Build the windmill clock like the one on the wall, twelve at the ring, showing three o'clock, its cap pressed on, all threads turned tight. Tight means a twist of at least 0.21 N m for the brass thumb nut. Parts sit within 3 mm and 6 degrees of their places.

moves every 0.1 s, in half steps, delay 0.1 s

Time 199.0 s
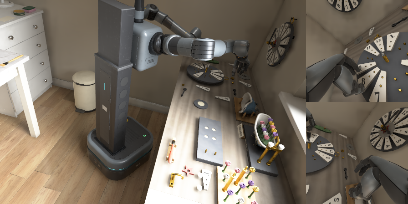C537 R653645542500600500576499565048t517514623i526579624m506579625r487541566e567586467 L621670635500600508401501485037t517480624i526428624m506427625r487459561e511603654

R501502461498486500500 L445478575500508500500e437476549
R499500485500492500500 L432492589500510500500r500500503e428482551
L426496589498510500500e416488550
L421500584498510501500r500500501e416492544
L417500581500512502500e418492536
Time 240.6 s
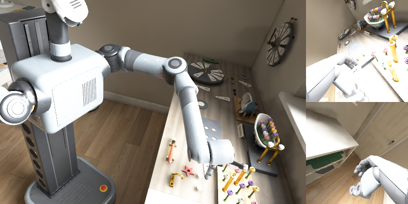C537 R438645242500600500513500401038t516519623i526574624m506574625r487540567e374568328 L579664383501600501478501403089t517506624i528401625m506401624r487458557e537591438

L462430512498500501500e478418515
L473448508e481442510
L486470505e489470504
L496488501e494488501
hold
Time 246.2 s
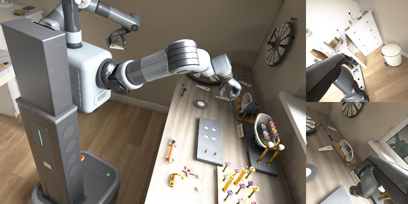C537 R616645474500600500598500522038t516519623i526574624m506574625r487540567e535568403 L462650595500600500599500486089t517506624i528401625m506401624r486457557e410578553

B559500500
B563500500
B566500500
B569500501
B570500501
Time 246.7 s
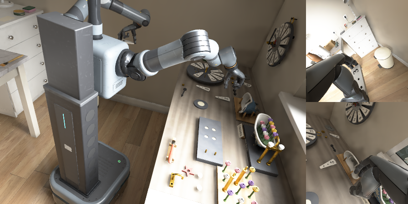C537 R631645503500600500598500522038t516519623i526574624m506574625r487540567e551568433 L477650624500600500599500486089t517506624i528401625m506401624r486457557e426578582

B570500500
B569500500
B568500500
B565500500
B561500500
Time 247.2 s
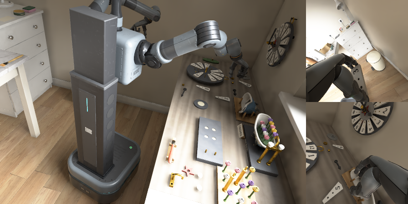C537 R651645541500600500598500522038t516519623i526574624m506574625r487540567e572568473 L497650662500600500599500486089t517506624i528401625m506401624r486457557e446578622

B556500500
B551500500
B544500500
B537500500
B529500500
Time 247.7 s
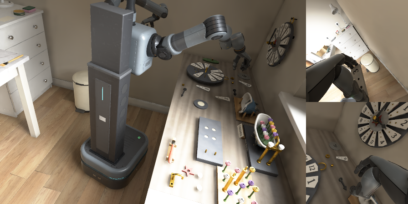C537 R663645564500600500598500522038t516519623i526574624m506574625r487540567e582568493 L509650685500600500599500486089t517506624i528401625m506401624r486457557e457578642

B522500500
Lt502473502i499516502m499515501 B514500500
hold
B500500494
B499500484
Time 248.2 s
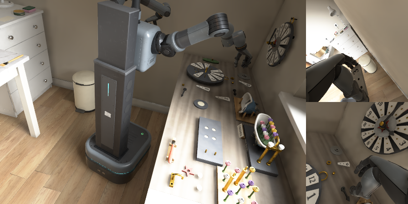C537 R668645574500600500598500522038t516519623i526574624m506574625r487540567e587568502 L514650695500600500599500486089t517506624i528401625m506401625r486457557e462578651

B500500471
R502502499 L504500499 B500500459
R503502497 B500500450
L502498499 B500500442
B500500435
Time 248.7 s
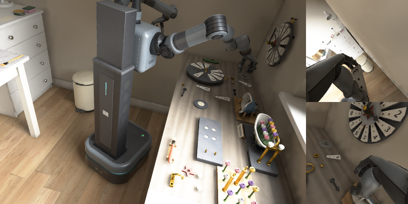C537 R670645547500600500600500508038t516519623i526574624m506574625r487540567e579568486 L534650688500600500596500473089t517507623i528401625m506401625r486457557e479578653

R499500498 B500500429
L500500498 B500500425
L500500498500502500500 B500500422
B500500421
L500498500 B500500422
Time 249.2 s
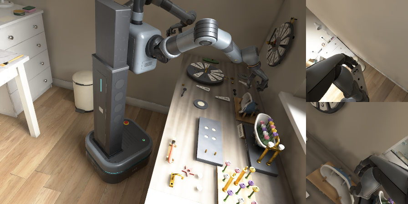C537 R665645501500600500599500483038t516519623i526574624m506574625r487540567e564567466 L568650671500600500586500450089t517507623i528401625m506401625r486457557e504578650

R498498500 B500500426
B500500431
B500500436
L498500501 B500500443
L498500501 B500500453
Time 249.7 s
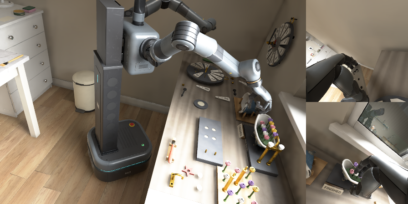C537 R647645452500600500590500457038t516519623i526574624m506574625r487540567e539567446 L600650642500600500569500428089t517507623i528401625m506401625r486457557e533578640

R501498502 B500500464
R501498504 L499500504 B500500474
R501500504 B500500485
R501500504 L497500503500498500500
hold
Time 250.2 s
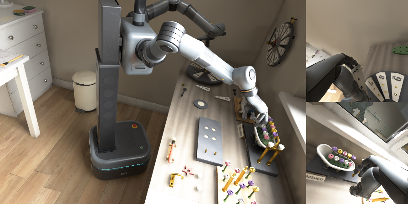C537 R634645432500600500584500446038t516519623i526574624m506574625r487540567e527568440 L612650626500600500559500420089t517507623i528401625m506401625r486457557e545578633

L500500502
hold
hold
hold
L501490496500510500500e495484495
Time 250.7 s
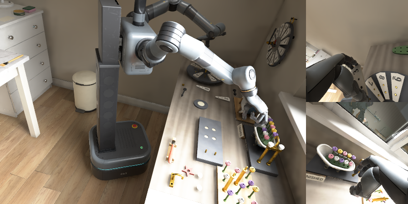C537 R634645432500600500584500446038t516519623i526574624m506574625r487540567e527568440 L612650627500600500560500420089t517507623i528401625m506401625r486457557e545578633

L502480492500526500500e488468489
L504468482500554500500e476460498
L508464473500580498500e463460516
L509472469500594498500
L510486467500600500500
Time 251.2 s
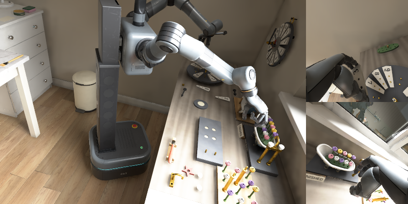C537 R634645432500600500584500446038t516519623i526574624m506574625r487540567e527568440 L613643621500600500507500400089t517507623i528401625m506401625r486457557e537568636

L512496468500604500500
L512498466500606498500
L510500465500606498500
L510498465500606500500
L512500466498604500500e456516545
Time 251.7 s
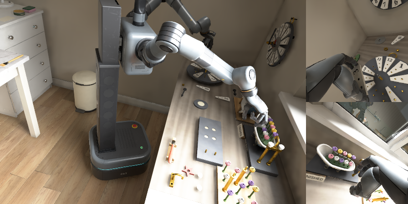C537 R634645432500600500584500446038t516519623i526574624m506574625r487540567e527568439 L616642612499600501420500440089t517507623i528401625m506401625r486457557e525570649

L512500468498604500500e463516536
L511500470498602500500e475518529
L511500470498598500500e490518518
L513500472498590500500e504518509
L512502474498584500500e518526504
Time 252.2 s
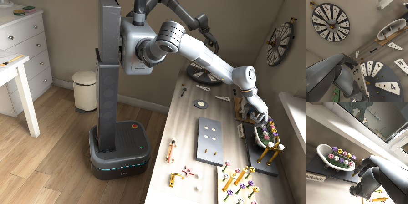C537 R634645432500600500584500446038t516519623i526574624m506574625r487540567e527568439 L619642603499600501402499522089t517507623i528401625m506401625r486457557e520573655

L510506474498582500500e528536503
L510512474500582500500
L510526474500586500500
L509542469500592500500
L512564468500598500500e580580455
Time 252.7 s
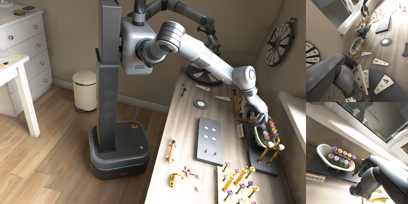C537 R634645432500600500584500446038t516519623i526574624m506574625r487540567e527568439 L621647596500600501447499585089t517507623i528401625m506401625r486457557e529585655

L512582468500598500500e585580434
L509592471498586500500e575576427
L507590479499566498500
L503576488500540498500
L501560496502516499500
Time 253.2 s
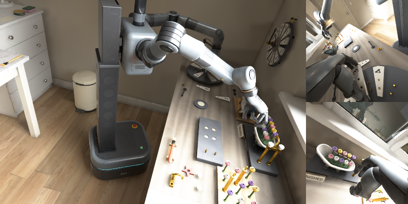C537 R635645432500600500584500446038t516519623i526574624m506574625r487540567e527568439 L624671588500600499523501597089t517507623i528401625m506401625r486457557e551608637

L502536500
L500518502500500500500
L500506502500500500500
hold
hold
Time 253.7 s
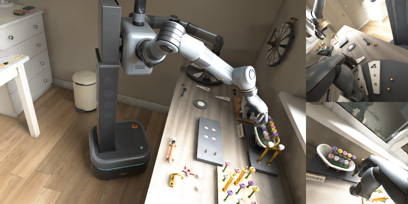C537 R634645432500600500584500446038t516519623i526574624m506574625r487540567e527568440 L624676588500600500525500597089t517507623i528401625m506401625r486457557e551611635

hold
L496504499499500498500
L492512498499502496500t501473502i499516502m499514500
L492518500499502498500
L494518501499502498500
L498514500
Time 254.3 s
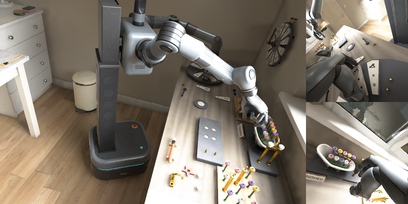C537 R634645432500600500584500446038t516519623i526574624m506574625r487540567e527568440 L623678588502600499526500597089t516507623i528402625m506401625r486457557e550612637

L500510500500500500500e500498498
hold
L500502500
hold
hold
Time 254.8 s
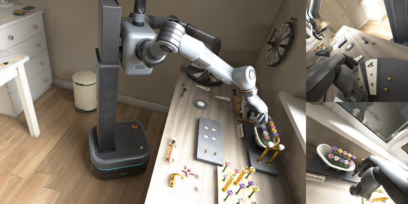C537 R634645432500600500584500446038t516519623i526574624m506574625r487540567e527568440 L622681588502600499526501597089t516507623i528402625m506401625r486457557e550613637

Lt501486502i500508501m500507500
Lt501500500i500501500m500501500
Lt500501500i500499500m500499500
Lt500501500i500498500m500498500
Lt500501500i500500501m500498500
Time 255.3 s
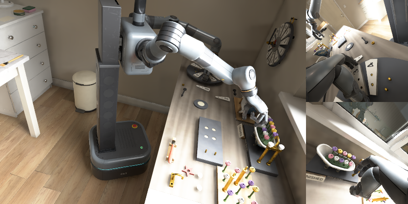C537 R634645432500600500584500446038t516519623i526574624m506574625r487540567e527568440 L622681588502600499526501597093t517509623i528400624m506400625r486457557e550613637

Lt500502499i500499500m500497500
Lt500503499i500495499m500495500r500501504
Lr500501505
Lr500501505
Lr500501505
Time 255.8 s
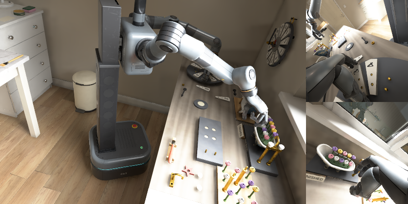C537 R634645432500600500584500446038t516519623i526574624m506574625r487540567e527568440 L622681588502600499526501597096t516512622i529394624m506394625r487458561e550613637

Lr500501504
Lr500501504
hold
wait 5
L500498500
hold
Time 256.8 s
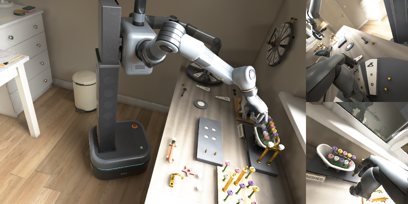C537 R634645432500600500584500446038t516519623i526574624m506574625r487540567e527568440 L622681588502600499526501597096t516513622i529394623m506394625r487460567e550613637

L500496500
L500494500
L500480490500502500500
L501462471500508500500
L501456445500516500500
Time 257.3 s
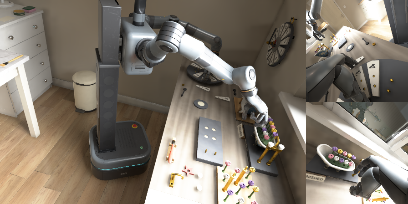C537 R634645432500600500584500446038t516519623i526574624m506574625r487540567e527568440 L623677586502600499527501596096t516513622i529394624m506394625r487460567e550612637

L504462415501524502500e535486432
L506476397501530502500e541492405
L506490395501530502500e534502389
L506498415502526500500e524506399
L502500447502516500500e513502429
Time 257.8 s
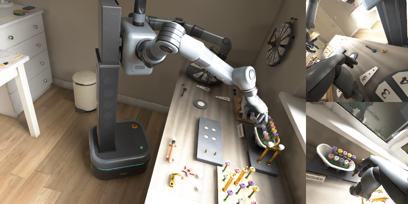C537 R635645432500600500584500446038t516519623i526574624m506574625r487540567e527568440 L624670560500600500552500586096t516513622i529394624m506394625r487460567e559610611

L500500475500508500500
L500502492
L500500498500500500500
hold
hold
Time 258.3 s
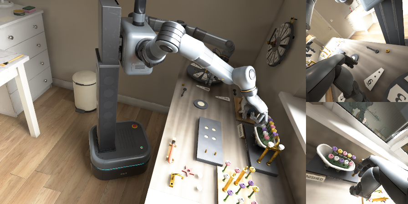C537 R634645432500600500584500446038t516519623i526574624m506574625r487540567e527568440 L624671557500600500555500584096t516513622i529394624m506394625r487460567e560610606

L500502502t500491502i500502501m500502500
L498506501t500486502i499508501m500507499
L496510501t500483501i499511501m500511499
L494514501t500488500i499512500m500511500
L494516501t500490500i499511500m500512500
L494516501i499511500m500512500
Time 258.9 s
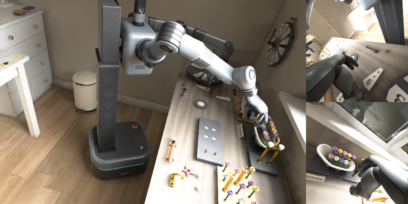C537 R634645432500600500584500446038t516519623i526574624m506574625r487540567e527568440 L623673557500600500554500584073t517495624i528406625m506405624r487460567e560611608

L494516501t500492500i500501500m500501500
L493516503t501486499i500503500m500502500r500500498
L493516503t501500500i500503500m500504500r500501500
L494516501500498500500t500495500i500506500m500507500r500500499
L492516500t500507500i500502500m500503500r500500501
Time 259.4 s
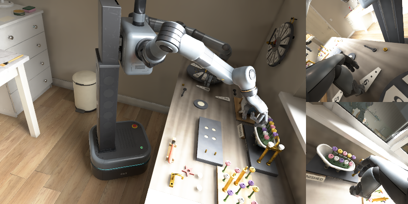C537 R634645432500600500584500446038t516519623i526574624m506574625r487540567e527568440 L621677557500600500554500584051t517482623i527415625m506414625r487460566e559613610

L492516500
L494516501t500505500
L494516501
L494520501
L496524501
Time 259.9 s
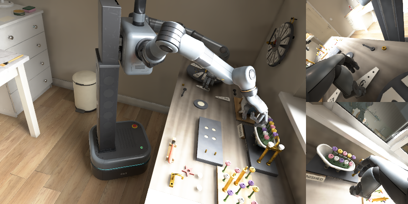C537 R634645432500600500584500446038t516519623i526574624m506574625r487540567e527568440 L619682557500600500554500584055t517489624i527418625m506417625r487460567e559616613

L498530501
L498534501e500508492
L498526500e499506494
L500512498
L500508500
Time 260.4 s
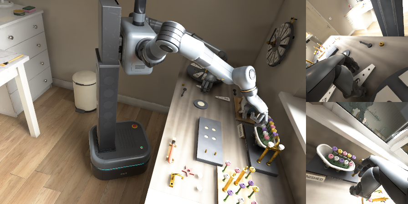C537 R634645432500600500584500446038t516519623i526574624m506574625r487540567e527568440 L619689558500600500554500584055t518489624i527418625m506417625r487460567e559618612

Lt499500500
hold
hold
L500502500t499497500i500503500m500503500
L500496500t499495500i500505500m500505500
hold
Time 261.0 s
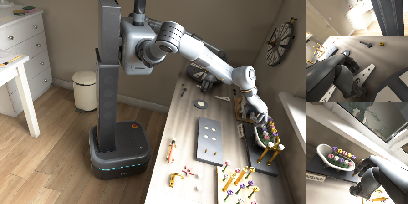C537 R634645432500600500584500446038t516519623i526574624m506574625r487540567e527568440 L619689558500600500554500584053t517488624i527419625m506419624r487460567e559619612

Lt500496500i500505500m500505500
Lt500496500i500505500m500505500
Lt500496500i500505500m500505500
L500502500t500496500i500505500m500505500
L500504500t500496500i500505500m500505500
